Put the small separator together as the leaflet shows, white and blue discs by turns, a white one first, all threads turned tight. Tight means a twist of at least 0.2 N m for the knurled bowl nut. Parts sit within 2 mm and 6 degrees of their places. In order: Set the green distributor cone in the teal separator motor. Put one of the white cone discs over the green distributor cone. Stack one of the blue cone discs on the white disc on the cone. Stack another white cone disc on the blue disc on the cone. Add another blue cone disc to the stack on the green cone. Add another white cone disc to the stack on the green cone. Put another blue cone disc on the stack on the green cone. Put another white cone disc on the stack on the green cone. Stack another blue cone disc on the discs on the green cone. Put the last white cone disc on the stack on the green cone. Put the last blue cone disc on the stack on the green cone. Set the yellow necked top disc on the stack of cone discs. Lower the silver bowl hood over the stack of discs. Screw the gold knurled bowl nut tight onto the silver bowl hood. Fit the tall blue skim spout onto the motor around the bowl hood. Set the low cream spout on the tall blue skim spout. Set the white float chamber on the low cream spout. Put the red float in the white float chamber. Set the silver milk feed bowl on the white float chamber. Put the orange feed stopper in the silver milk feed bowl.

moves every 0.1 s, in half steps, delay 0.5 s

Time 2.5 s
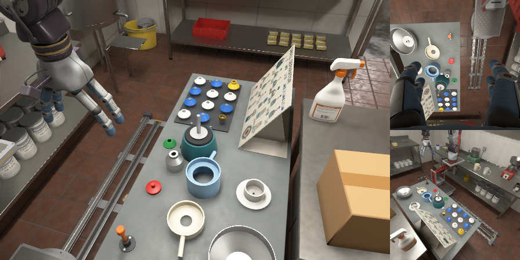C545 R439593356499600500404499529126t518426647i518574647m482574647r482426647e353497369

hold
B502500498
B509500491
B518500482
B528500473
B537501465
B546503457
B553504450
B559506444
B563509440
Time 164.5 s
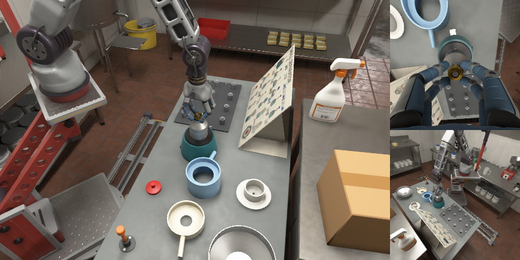C545 R500661431500600500407500537020t518482647i518518647m482518647r482482646e449520441

Rt500506500i500494500m500494500r500505500
Rt500506500i500494500m500494500
Rt500500499i500494499m500499499r500505500
Ri500499499r500505500
Rr500505500
Rt500508498i500491496m500490497r500506497
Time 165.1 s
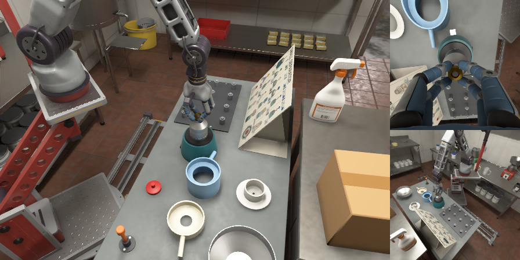C545 R500661431500600500407500538008t518489647i518512647m482512647r482486646e449520441

Rt500513495i500483492m500483493r500513493
Rm500483493
R500500500500508500500i500483493
R502500499500550500500t499510496i500482492m500482492r500516492
R502500499500594500500t499509496i500484493m500484493r500514493
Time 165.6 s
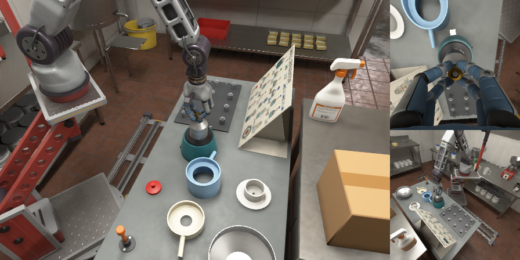C545 R500661431500600500407500538006t518489647i518511647m482511647r482491647e449520441

R502500499500618500500t499510496i500482492m500482492r500516492
R502500499502624499500t499511494i500480490m500480490r500518490
R502500499501626497500t499512494i500478489m500479489r500520490
R502500499500626500500
R502500499500626500500
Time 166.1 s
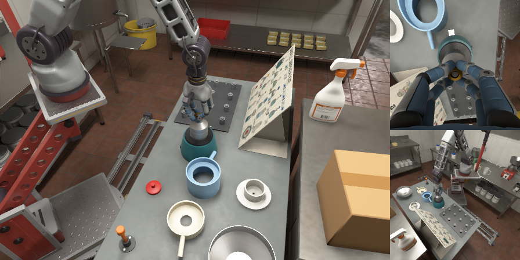C545 R500661431500600500419500558000t519494646i518509647m482509647r482490647e449520441

R502500499500626500500
R500500500499624498500
R500500500500624500500
R500500500502624499500t498511495i500481491m500481491r500519491
R500500500502626499500t498509496i500482492m500483492r500517492
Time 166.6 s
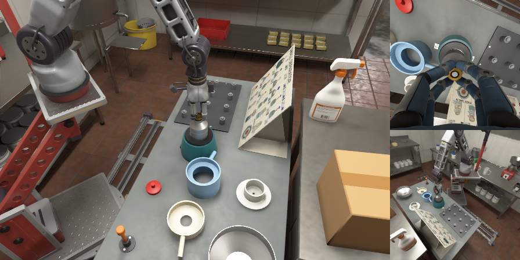C545 R500661431499600500516500599000t520494646i518509647m482509647r482489647e449520441

R500500500500626500500i500483492m500484492r500516492
R500500500500624500500t498508496i500484493m500485493r500515493
R500500500499624498500i500484492m500484492
R500500500500624500500
R500500500502624499500m500485493
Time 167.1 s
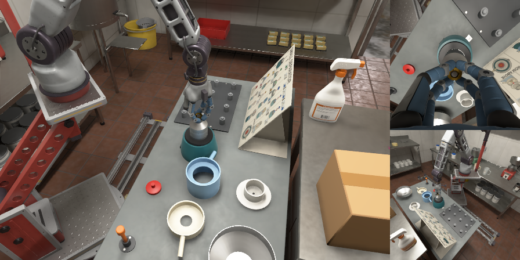C545 R500661431500600500596500528000t520495646i518509647m482509647r482489647e449520441

R500500500502626499500t498509495i500483491m500483491r500517492
R501500502500626500500t498511494i500481490m500481490r500519490
R501500502500624500500t498512494i500479489m500479489r500521490
R501500502499624498500
R501500502500624500500
